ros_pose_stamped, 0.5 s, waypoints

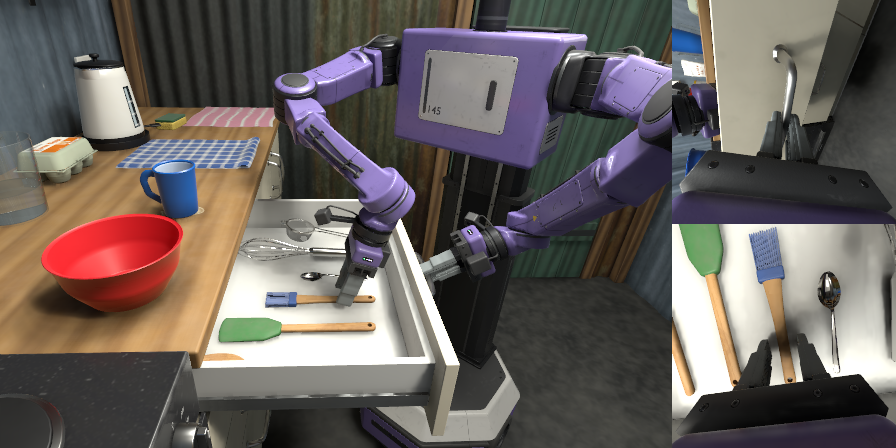R 480 -7 24, 22 -22 -95, -71 -70 0, 38. L 335 82 36, 63 -62 -47, -33 34 -88, 11. Camera 951 390 495, -66 -59 -47, -68 74 2
right_pose: {position: {x: 0.4799, y: -0.0072, z: 0.0244}, orientation: {x: 0.912, y: -0.379, z: 0.144, w: 0.061}}
right_gripper: {position: 0.0376}
left_pose: {position: {x: 0.3354, y: 0.0821, z: 0.0359}, orientation: {x: -0.326, y: 0.793, z: -0.473, w: 0.200}}
left_gripper: {position: 0.0115}

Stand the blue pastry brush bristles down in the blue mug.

right_pose: {position: {x: 0.4803, y: -0.0065, z: 0.0186}, orientation: {x: 0.912, y: -0.379, z: 0.144, w: 0.061}}
left_pose: {position: {x: 0.3339, y: 0.0832, z: 0.0358}, orientation: {x: -0.328, y: 0.793, z: -0.473, w: 0.198}}
left_gripper: {position: 0.0005}
